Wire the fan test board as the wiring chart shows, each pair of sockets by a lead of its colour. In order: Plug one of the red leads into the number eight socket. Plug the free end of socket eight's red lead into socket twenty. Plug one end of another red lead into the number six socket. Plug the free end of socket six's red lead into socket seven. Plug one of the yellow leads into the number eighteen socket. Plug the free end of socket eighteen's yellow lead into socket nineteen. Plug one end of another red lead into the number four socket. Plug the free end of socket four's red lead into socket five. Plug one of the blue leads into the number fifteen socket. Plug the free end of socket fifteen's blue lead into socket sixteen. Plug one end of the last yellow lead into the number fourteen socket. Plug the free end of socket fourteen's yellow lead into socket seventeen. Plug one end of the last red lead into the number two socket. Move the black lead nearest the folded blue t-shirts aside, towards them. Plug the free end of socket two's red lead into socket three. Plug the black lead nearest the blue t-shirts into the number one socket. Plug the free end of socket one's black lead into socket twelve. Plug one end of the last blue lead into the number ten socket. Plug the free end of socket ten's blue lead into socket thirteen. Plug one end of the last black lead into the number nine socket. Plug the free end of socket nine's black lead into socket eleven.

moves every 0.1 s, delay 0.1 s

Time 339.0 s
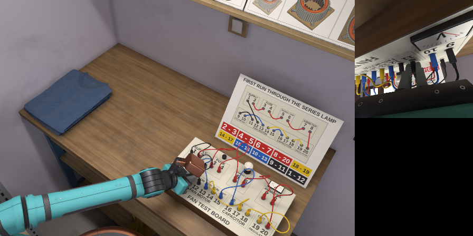C548 R513771417562562548439500579011

hold
R502507500
R501508500
hold
R500507499
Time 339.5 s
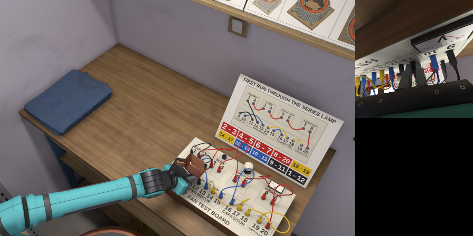C548 R513771417562562548439500579011

R501507500
hold
hold
hold
hold
R501500500500500500500
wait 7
R501500500500500500510
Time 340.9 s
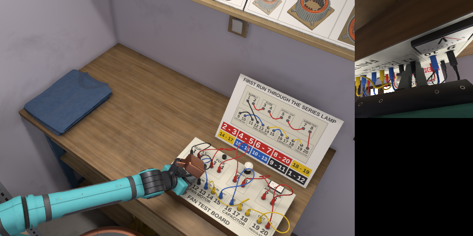C548 R513771417562561548439500579011

hold
hold
R500499499
R499497498
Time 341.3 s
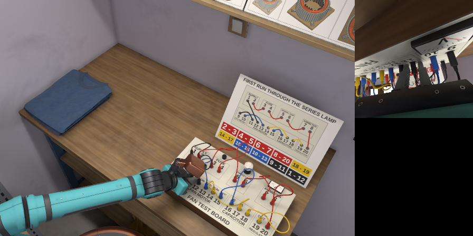C548 R513772417563561548439500579021

R496491495499500502500
R492482493499500503512
R491469492497500505500
R491459492494500507528
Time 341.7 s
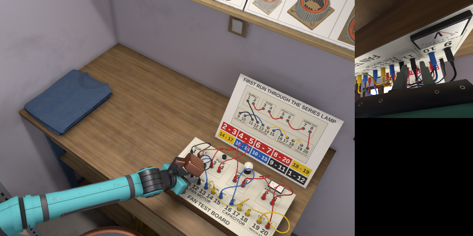C548 R511768416561563548439500579033

R493452494491500511500
R493449497488500515516
R491449500486500517500
R487449503486500518500
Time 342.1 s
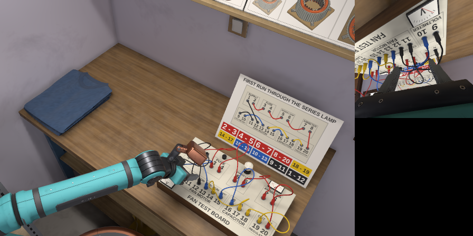C548 R508751415550577539438500579070

R482452507486500518500
R478454510486500517500
R478460511487500515500
R480467509490500513500
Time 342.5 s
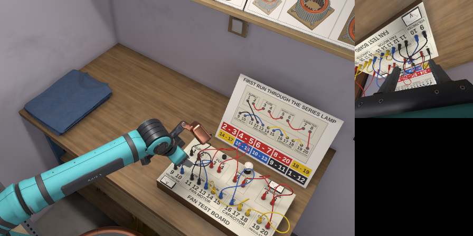C548 R501736417534590526439500579070

R487479506494500509500
R493489503497500505500
hold
hold
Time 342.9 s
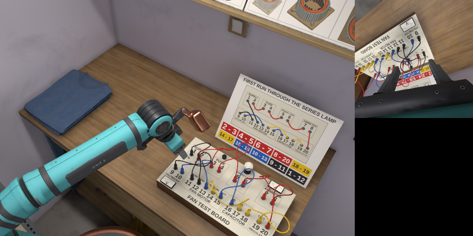C548 R498730419527594521439500579070

hold
hold
hold
hold
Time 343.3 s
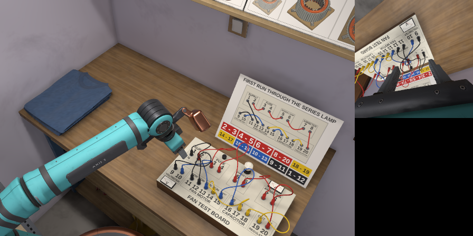C548 R498730419527594521439500579070

hold
hold
hold
hold
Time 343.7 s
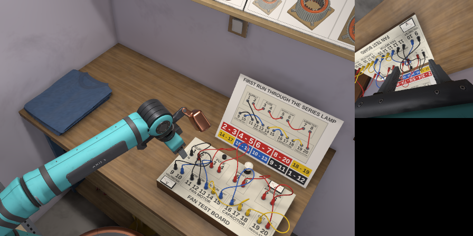C548 R498730419527594521439500579070

done
